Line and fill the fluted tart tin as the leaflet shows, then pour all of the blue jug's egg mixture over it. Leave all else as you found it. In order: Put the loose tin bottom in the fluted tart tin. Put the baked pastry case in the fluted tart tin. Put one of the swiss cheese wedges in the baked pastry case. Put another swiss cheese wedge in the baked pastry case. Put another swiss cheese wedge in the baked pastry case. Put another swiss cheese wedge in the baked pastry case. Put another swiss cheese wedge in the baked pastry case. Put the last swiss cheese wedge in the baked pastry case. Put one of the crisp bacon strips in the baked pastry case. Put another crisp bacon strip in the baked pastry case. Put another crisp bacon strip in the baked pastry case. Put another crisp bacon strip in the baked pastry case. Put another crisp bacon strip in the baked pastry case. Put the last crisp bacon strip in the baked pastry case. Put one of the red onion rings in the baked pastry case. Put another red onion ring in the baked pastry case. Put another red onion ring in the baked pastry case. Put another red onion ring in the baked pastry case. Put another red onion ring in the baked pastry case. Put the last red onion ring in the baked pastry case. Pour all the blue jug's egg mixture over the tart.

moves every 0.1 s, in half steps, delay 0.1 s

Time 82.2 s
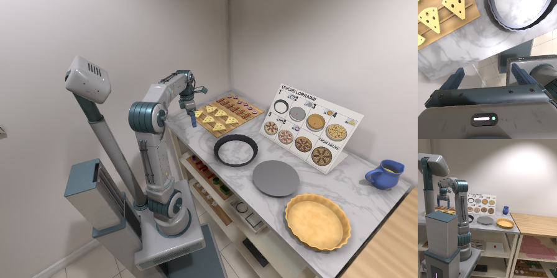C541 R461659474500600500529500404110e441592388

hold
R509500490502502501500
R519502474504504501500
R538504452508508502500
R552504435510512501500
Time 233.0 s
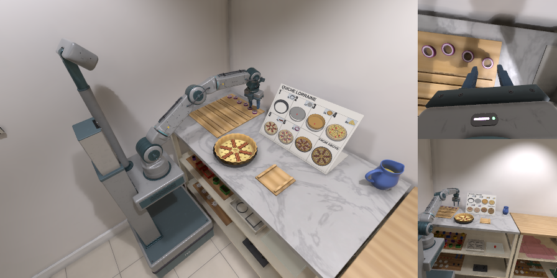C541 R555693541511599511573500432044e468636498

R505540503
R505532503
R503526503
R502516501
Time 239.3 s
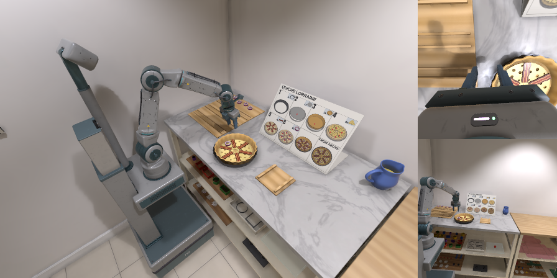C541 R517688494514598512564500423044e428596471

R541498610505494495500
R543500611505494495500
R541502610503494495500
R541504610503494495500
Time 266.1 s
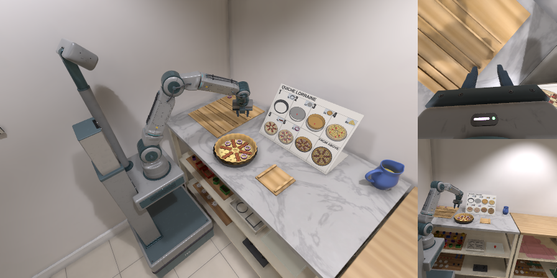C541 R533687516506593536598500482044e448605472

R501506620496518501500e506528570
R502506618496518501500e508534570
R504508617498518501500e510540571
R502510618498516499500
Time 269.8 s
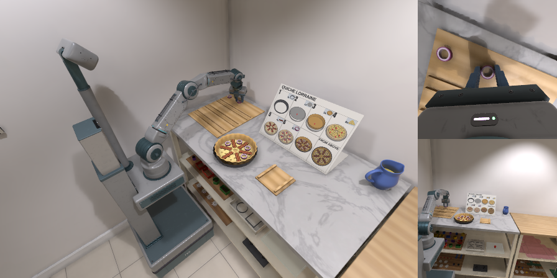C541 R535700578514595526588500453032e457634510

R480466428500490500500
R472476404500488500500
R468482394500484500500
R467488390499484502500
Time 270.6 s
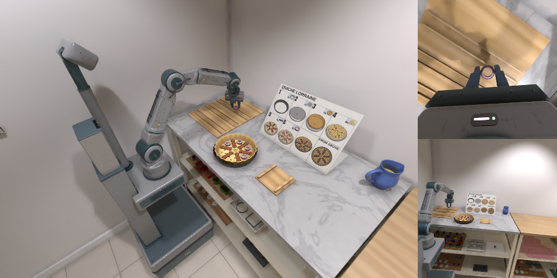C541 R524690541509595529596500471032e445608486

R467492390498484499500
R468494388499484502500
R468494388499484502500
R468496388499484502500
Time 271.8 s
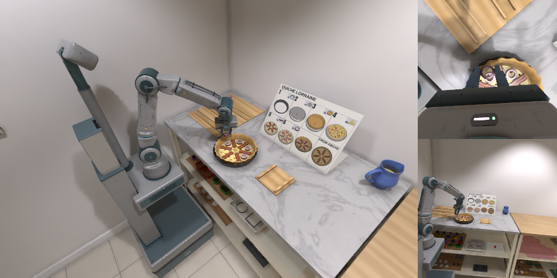C541 R505689473500595530600499503032e426594457

R473506406500486500500
R479504430500490500500
R488502453499494502500
R494502478
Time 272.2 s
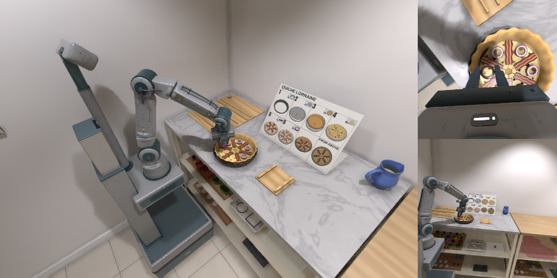C541 R500690456497595530599499512032e424593453

R498500491
hold
hold
hold
hold
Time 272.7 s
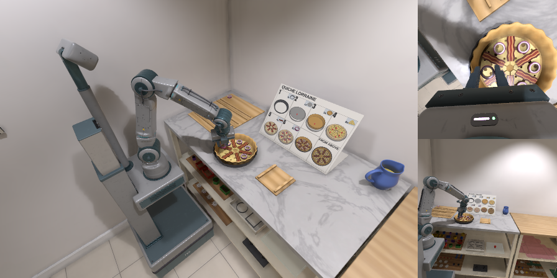C541 R499690454496595530599500513032e424593453

R501516498
R501532498
R501540498500498500500
R501534498
R500528500
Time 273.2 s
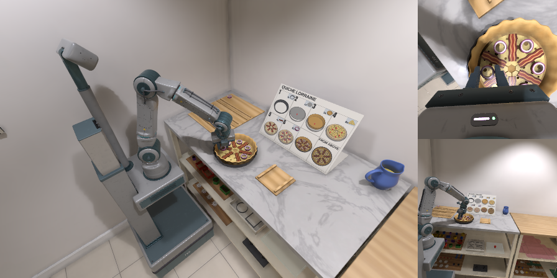C541 R499695454496595530599500513032e427594453

R500522500
R500514500
R500506500498500499514
R500500500499500498504
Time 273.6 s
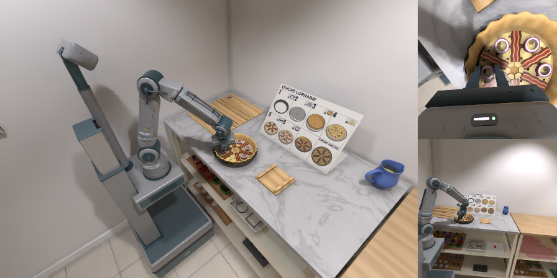C541 R499700454496595530599500514032e429595453

hold
hold
hold
hold
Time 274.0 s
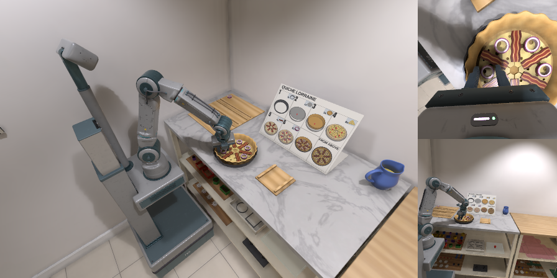C541 R499700454497596529599499514036e429594453

R500478500
R500456506501502502500
R504444526500506500500
R508450550500508500508
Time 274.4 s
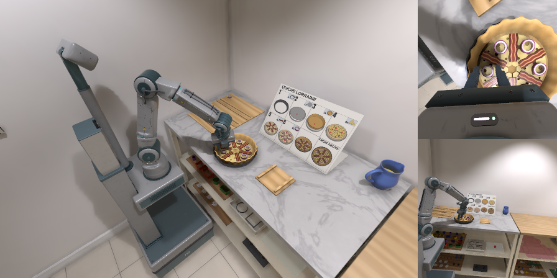C541 R499694455496596529599500513036e427594453

R510468579500512500500
R513484599500518500500
R514494611500520500500
R513494613500520500500
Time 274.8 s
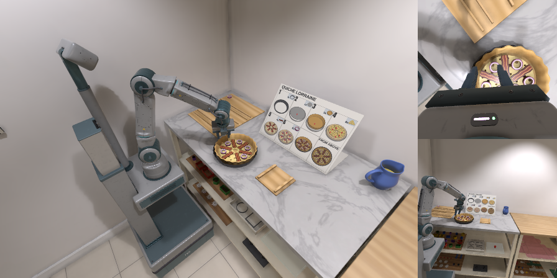C541 R502688471500596529600499503044e422593455

R514494611502520501500
R514494611502520501500
R516494612500520500500
R516494612500520500500
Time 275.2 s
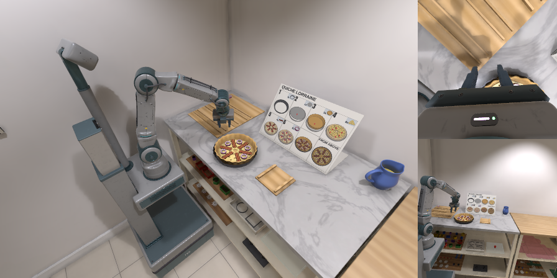C541 R504687494504596529599500489044e423593459

R516496612500520500500
R514498611500520500500
R513500613500520500500
R514500611502520501500
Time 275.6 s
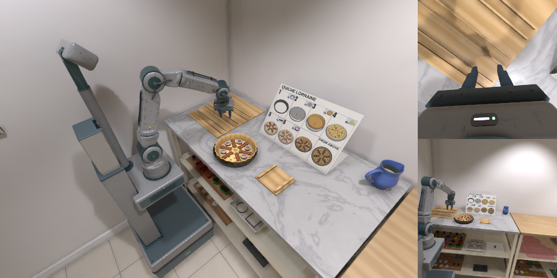C541 R507687517508596528597500475044e427595467

R516502612502520501500e521520559
R516502612501520498500
R515504614501520498500
R514504611501520498500
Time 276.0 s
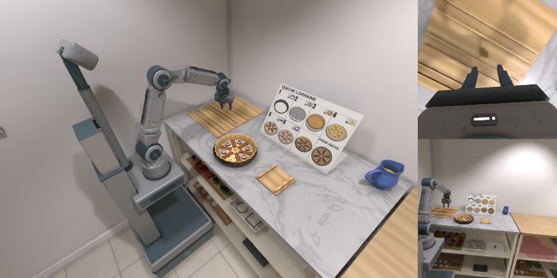C541 R510687540512596527592500462044e432599478

R516506610500520500500
R513508613500520500500
R516510612500520500500
R514508611501520498500
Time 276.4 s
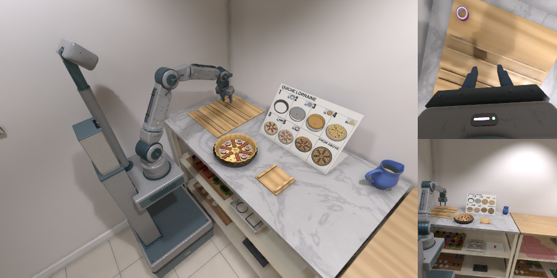C541 R513689562515596525586500449044e437607492

R516508612502520499500
R514508611502520499500
R514508603500518500500
R513508590500516500500
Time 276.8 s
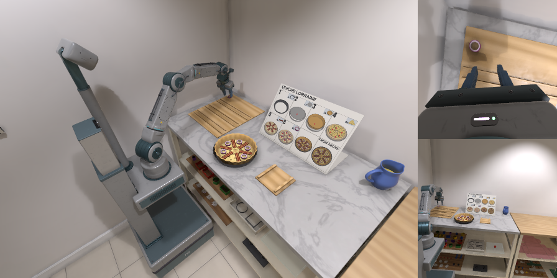C541 R516690585519596523578500437044e441620508

R509506569500512500500
R507504545502508499500
R503500521
hold
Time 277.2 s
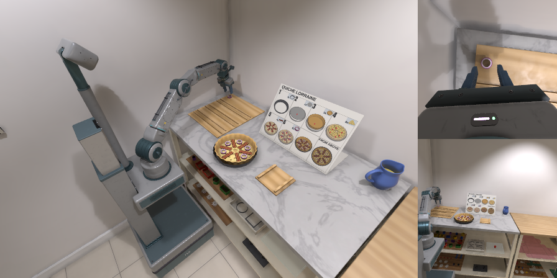C541 R518692597520596521573500431044e446634519

hold
hold
hold
R505516505
R508532510
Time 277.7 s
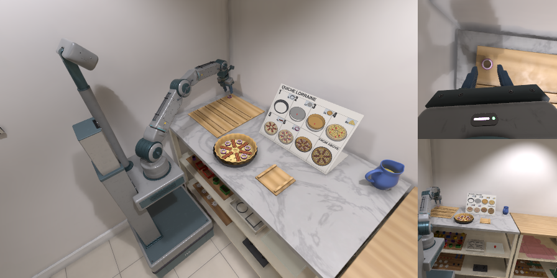C541 R518692597521595522573500431044e446635519

R510544511
R508540508500498500500
R506534508
R506526508
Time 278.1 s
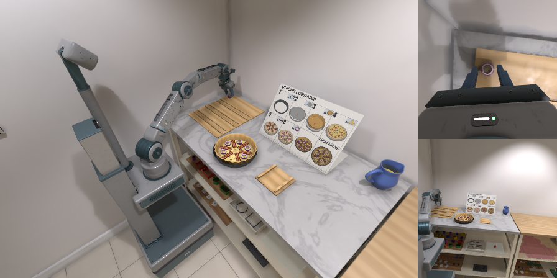C541 R519700599520595522573500432044e448639521

R503514503
hold
hold
hold
R500500500500500500485
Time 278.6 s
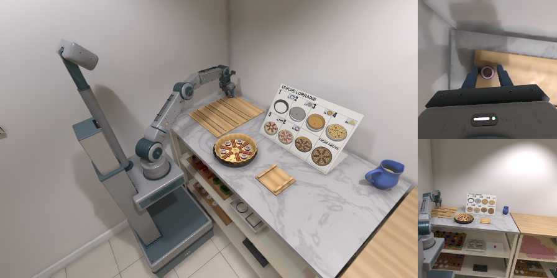C541 R520702600520595522573500432044e449641522

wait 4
R500500500500500500497
hold
hold
R499476496
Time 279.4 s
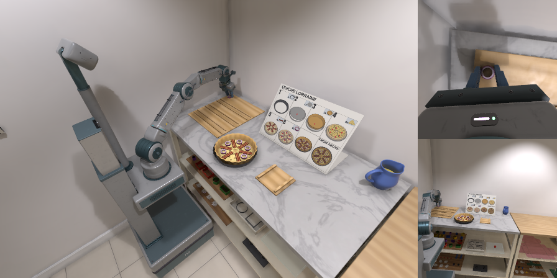C541 R520702600520595522573500432032e449641522

R500454485
R498450452500502500500
R495466418500504500500
R494480391500504500500
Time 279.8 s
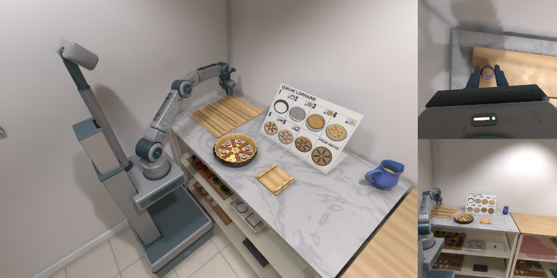C541 R520695594521595521573500431032e448636519

R492484382500504500500
R493490378e464420433
R491488380499504502500
R491490380
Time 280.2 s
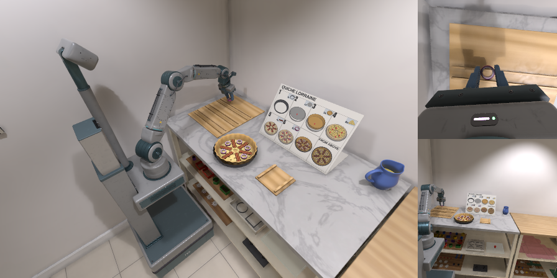C541 R518692571521595522571500430032e440617505

R493490378498504501500
R493492378498504499500
R492492380500506500500
R492492380
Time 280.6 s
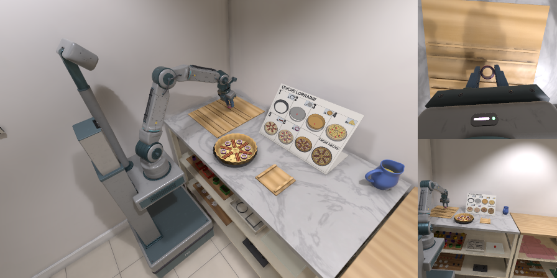C541 R517690547522595521569500428032e434605491

R493494378499504502500
R492496380498504501500
R492496380
R491496380500504500500
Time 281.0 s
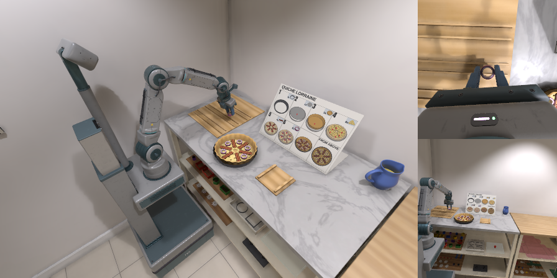C541 R515689522522595520567500426032e429598478

R491498380500504500500
R492500380500504500500
R494502383499504502500
R492502380500504500500
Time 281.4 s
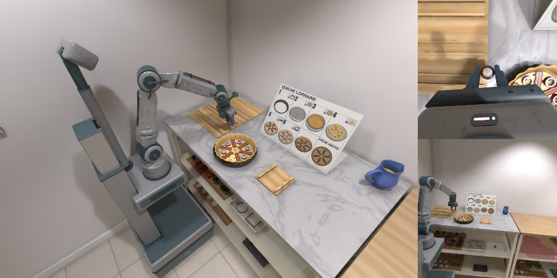C541 R514689498523595520565500424032e424594466

R492502380498504499500
R492504380498504499500
R494504381499504502500
R492504380500504500500
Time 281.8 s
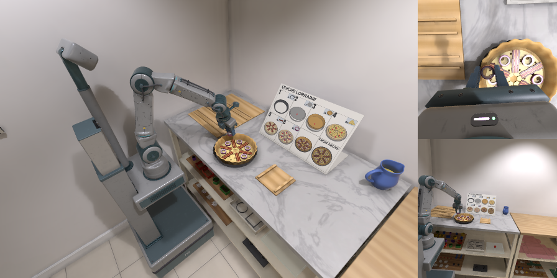C541 R512689474523595519563500423032e420592459

R492504380500504500500
R493504386500504500500
R495504395
R495504418498502499500
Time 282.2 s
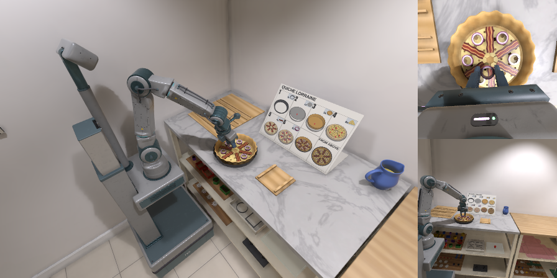C541 R511690450523595519561500421032e420592454

R496502443498502499500
R499500473
R501500490
hold
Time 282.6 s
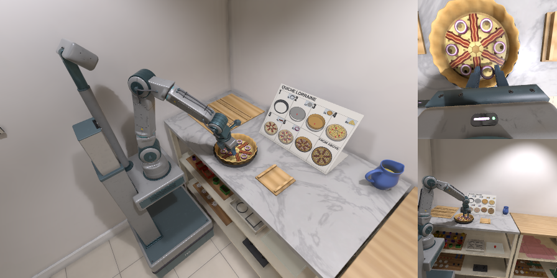C541 R510690440524596518561500420032e421592453

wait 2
R502514501
R502528499
R502534499
R502530501
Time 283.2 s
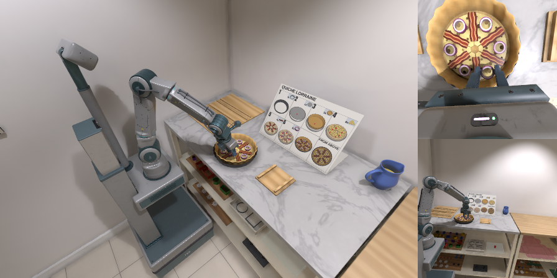C541 R510693440524596517561499420032e423593453

R500526500
R500522500
hold
R500504500500500500505
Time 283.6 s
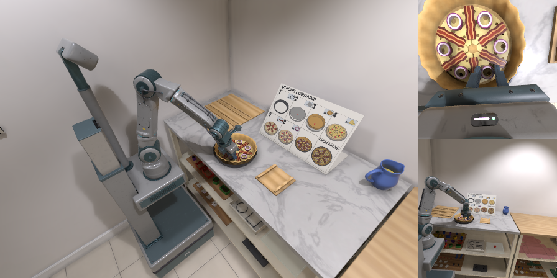C541 R511699440524596517561500420032e427594454

hold
hold
hold
R500478500
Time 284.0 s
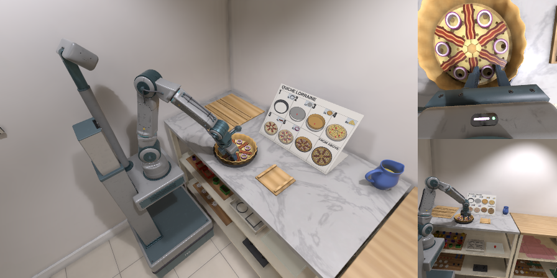C541 R511699440524596518561500420037e427594454

R499456504
R492440516502496499500
R484444535502490499500
R473458563503480497500
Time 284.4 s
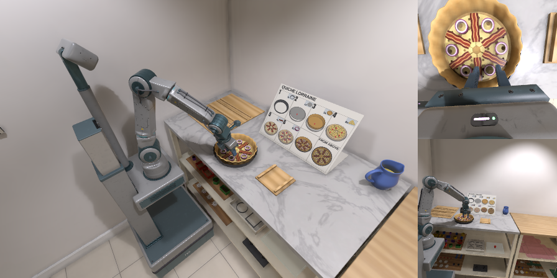C541 R510690442524595519562500422037e422593453

R463474585503474495500
R453484597505470495500
R453488597505470495500
R460492589505472497500
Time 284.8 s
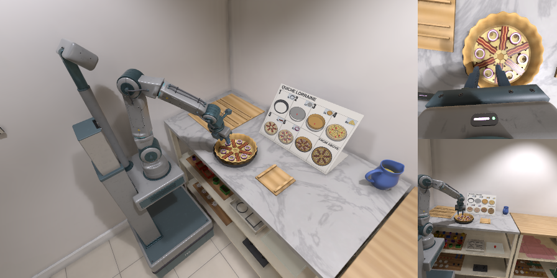C541 R502685459523594525575499434037e411591451

R467496576505476497500
R475498553504482499500
R482500537504488499500
R491500518
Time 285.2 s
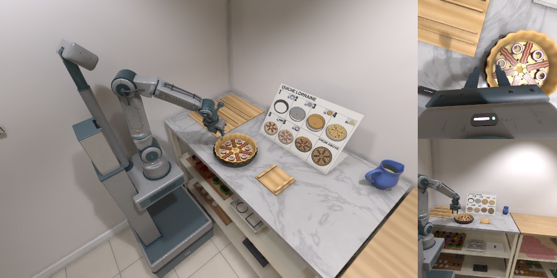C541 R496684472521593531584500446037e405590450

hold
hold
hold
B499500500
B493500500
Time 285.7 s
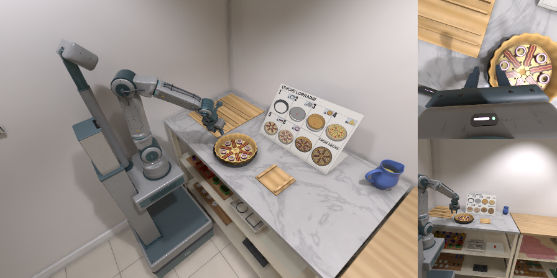C541 R495684474520592532585500447037e404590450

B485500500
B475500500
B467500499
B460500499
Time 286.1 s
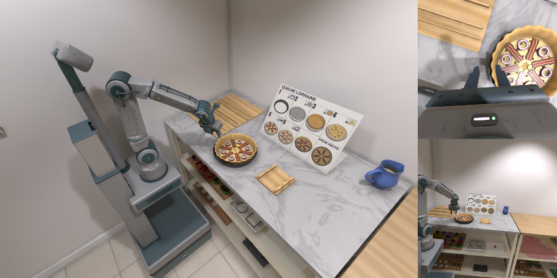C541 R490684470520593532585500447037e400590446

B453500499
B446500499
B440500499
B435500499
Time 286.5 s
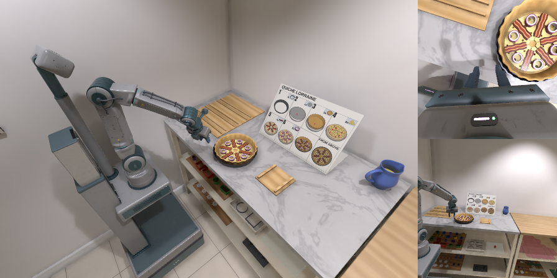C541 R474684458520593532585500447037e386590436

B430500500
B427500500
B425500499
B424500499
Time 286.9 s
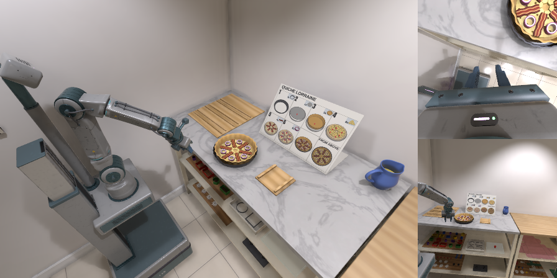C541 R451684441520592532585500447037e363590419

B423500499
B423500499
B424500499
B427500499
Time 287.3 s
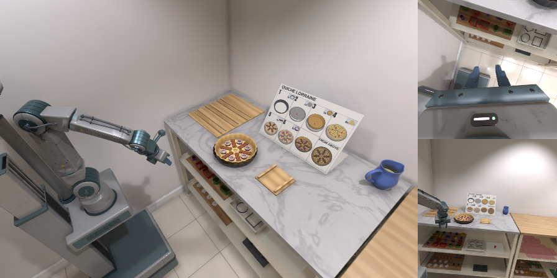C541 R427684423520592532584500446037e339590401

B431500499
B435500499
B440500500
B446500500
